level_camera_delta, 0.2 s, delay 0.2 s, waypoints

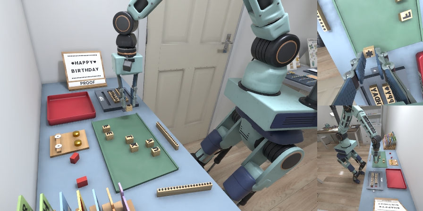R -87 338 621, 3 100 0, -91 3 -42, 23. Base. Camera 427, 4 48 87, 100 -9 0

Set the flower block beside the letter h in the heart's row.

R437501609500503503490 B500499500
